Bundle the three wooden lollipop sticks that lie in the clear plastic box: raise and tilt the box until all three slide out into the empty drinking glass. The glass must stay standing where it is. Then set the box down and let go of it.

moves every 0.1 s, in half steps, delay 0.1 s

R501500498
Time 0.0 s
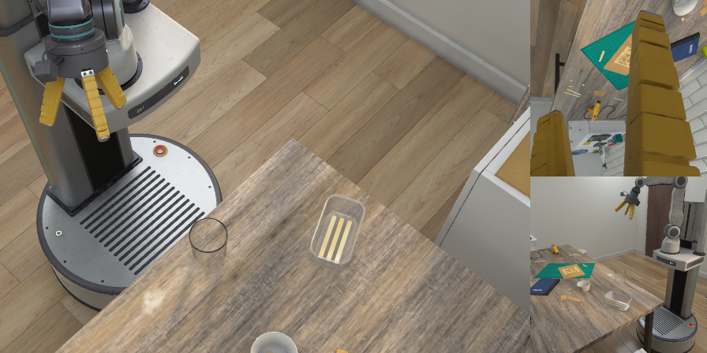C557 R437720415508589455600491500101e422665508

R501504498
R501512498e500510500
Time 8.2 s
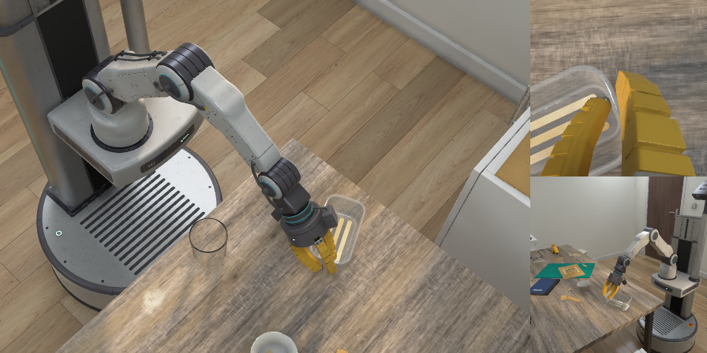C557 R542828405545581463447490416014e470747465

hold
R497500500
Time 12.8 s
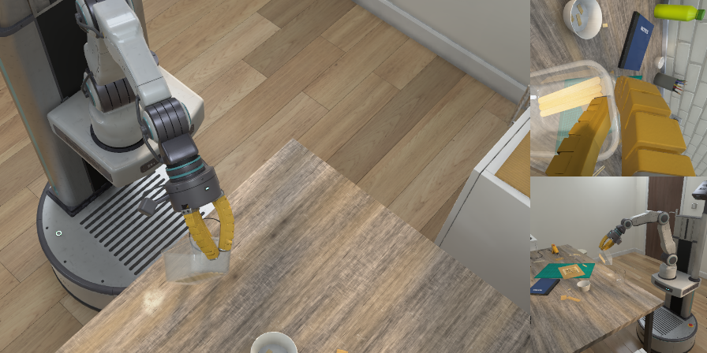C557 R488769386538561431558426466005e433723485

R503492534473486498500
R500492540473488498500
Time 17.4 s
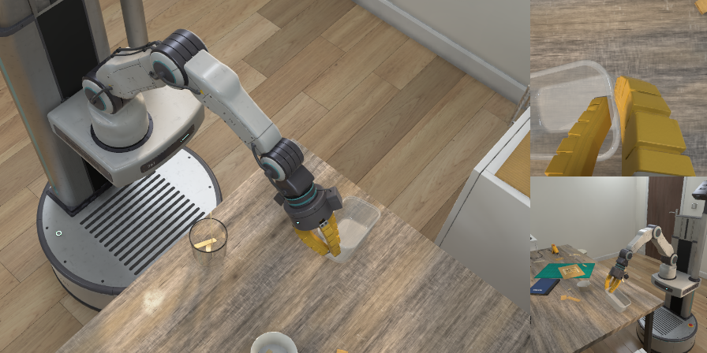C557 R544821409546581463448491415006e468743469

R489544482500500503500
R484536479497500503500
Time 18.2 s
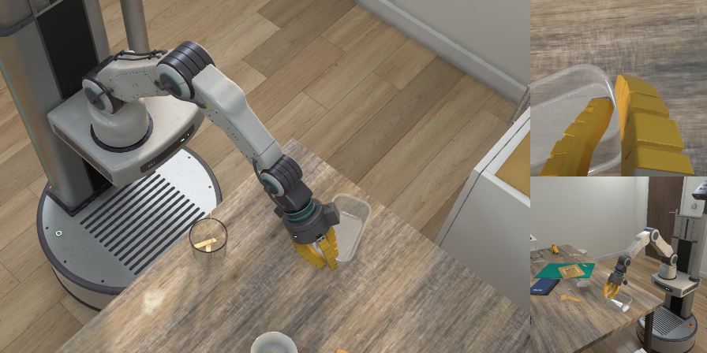C557 R544828407545581463446492416010e470747466

hold
R498500499500500500500
hold
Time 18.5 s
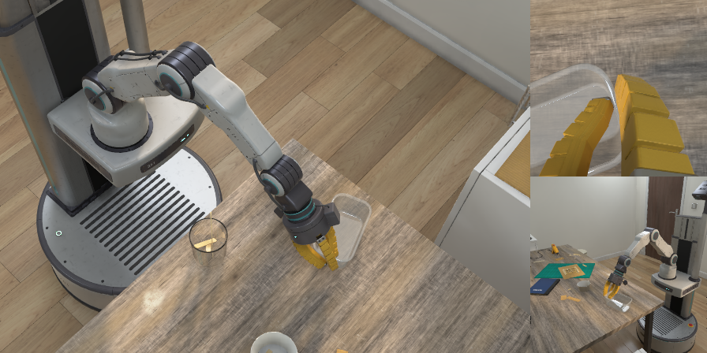C557 R544828407546581463446493416010e471747466

hold
hold
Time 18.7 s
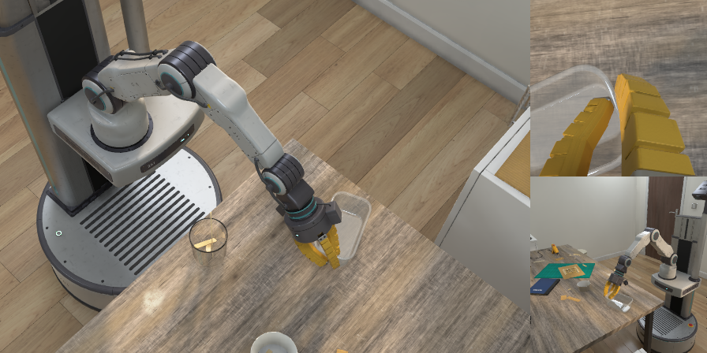C557 R545828408546581463445493417010e471747467

R492502491499498502536
hold
hold
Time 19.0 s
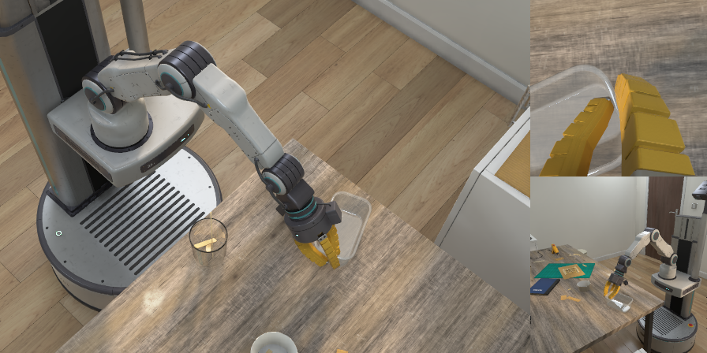C557 R545828408546581464445493417010e471747466

hold
hold
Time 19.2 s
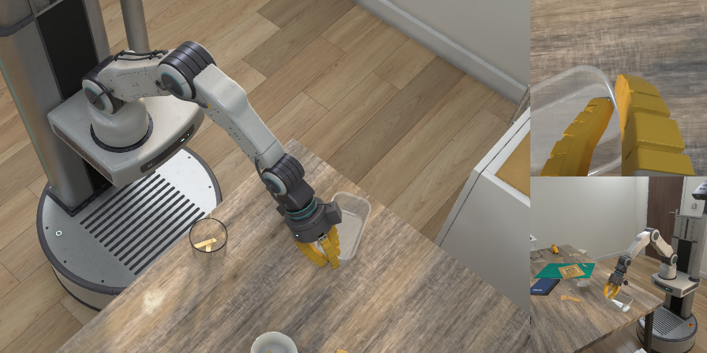C557 R545828408545581464445493416015e471747466

R492496491497498500500
R495496496
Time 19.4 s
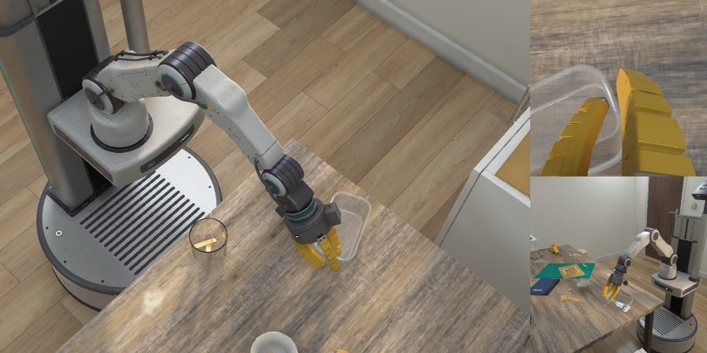C557 R544828407545581463446492416036e471747466

hold
hold
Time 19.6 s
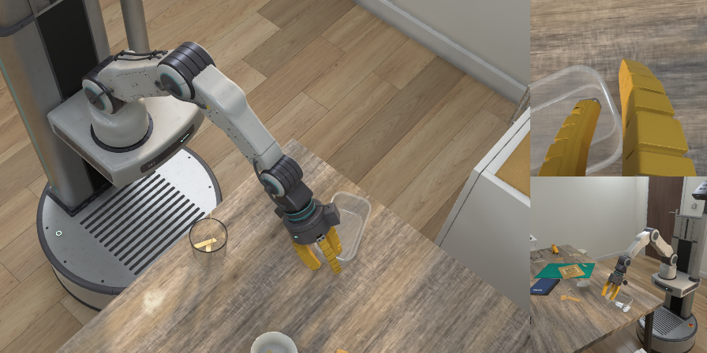C557 R544828407545581463446492416047e470747466

R490494494499500502500
R479488490
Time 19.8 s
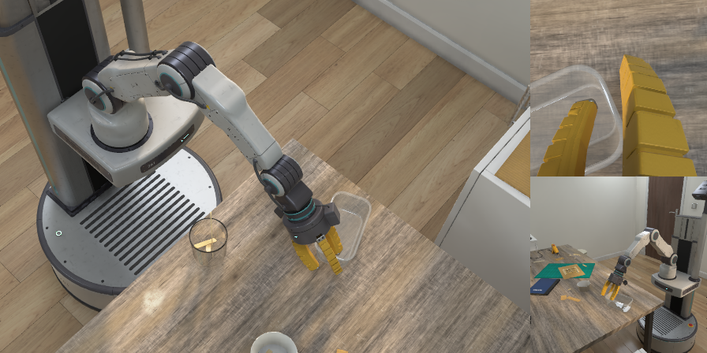C557 R544828407545581463446492416048e470746466

R471474491499500502500
R467458493499502502500
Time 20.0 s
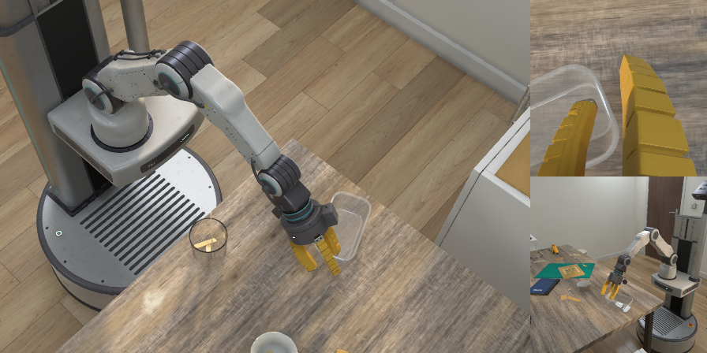C557 R540825406545581462446490416048e468744467

R459440496500504500500
R452430501500506500500
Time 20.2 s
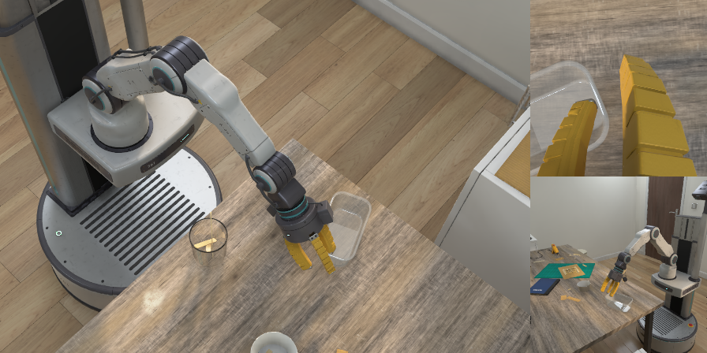C557 R538821405544581462446490417048e464741468

R452422507498506499500
R451424511498504499500
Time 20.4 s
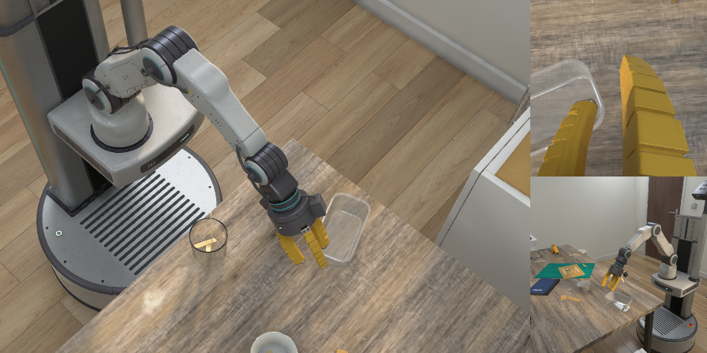C557 R532813406544581460444490418048e459736472

R459432515498504499500
R466442516498502499500
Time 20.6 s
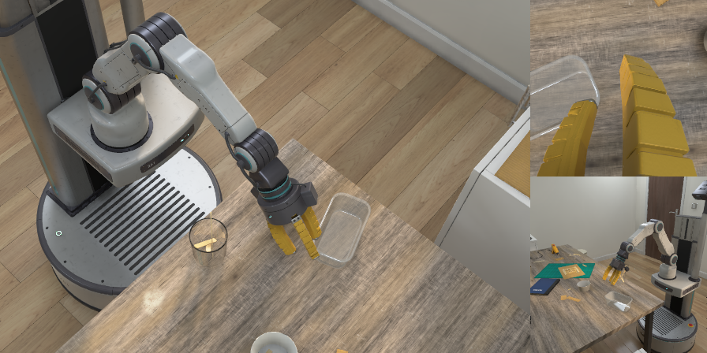C557 R528805407544580459443490419048e454732475

R477460512
R484474507
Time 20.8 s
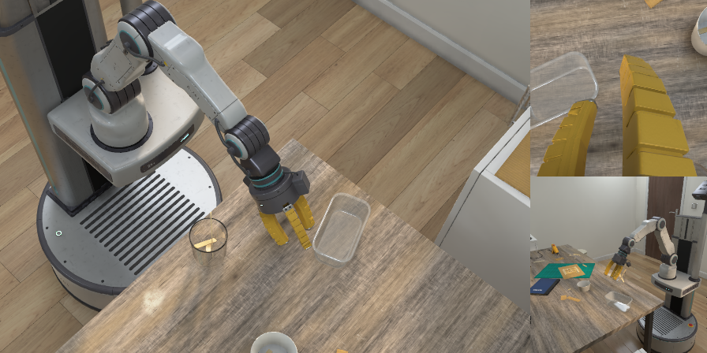C557 R525799409544580458442490419048e451730478

R493488502500500500500
hold
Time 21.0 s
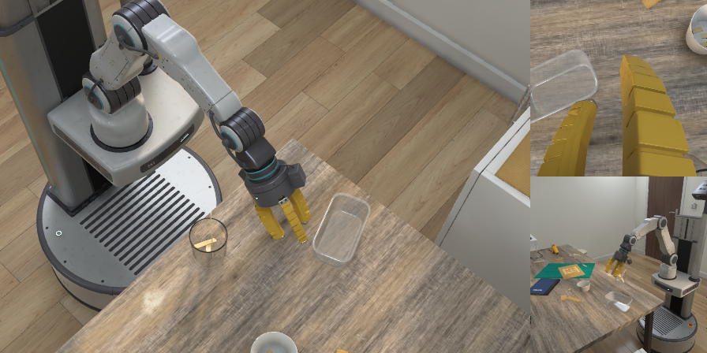C557 R523797410544580458442490419048e450729479

hold
hold
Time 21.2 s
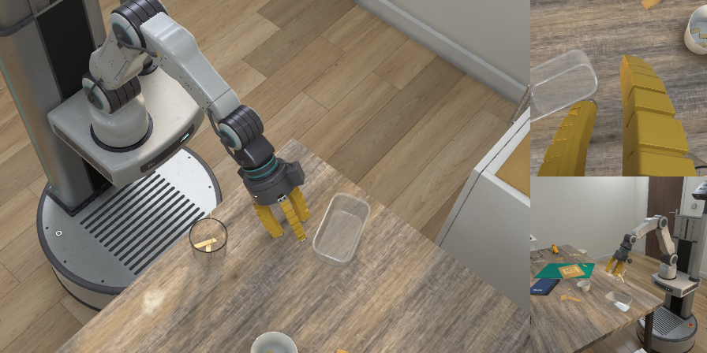C557 R523797410544579458442490419048e450729479

hold
hold
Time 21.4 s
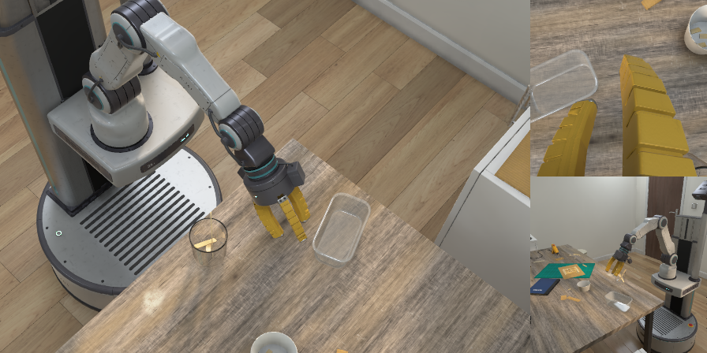C557 R523797410544580458442490419048e450729479

hold
hold
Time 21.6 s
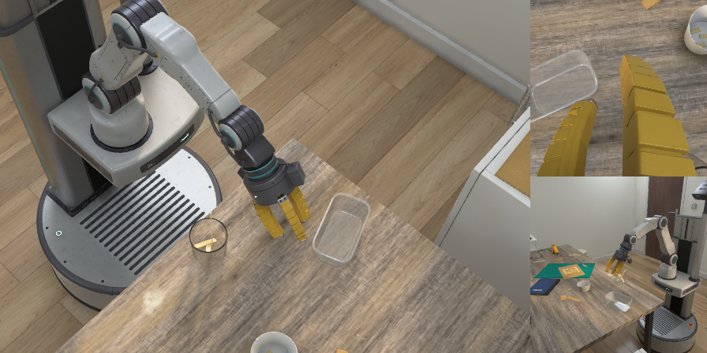C557 R523797410544580458442490419048e450729479

hold
hold
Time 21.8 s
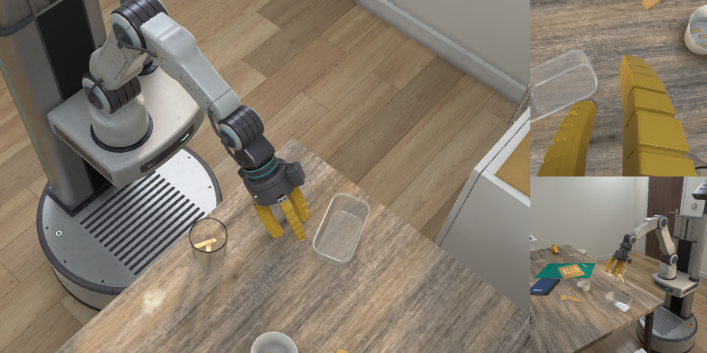C557 R523797410544580458442490419048e450729479

done
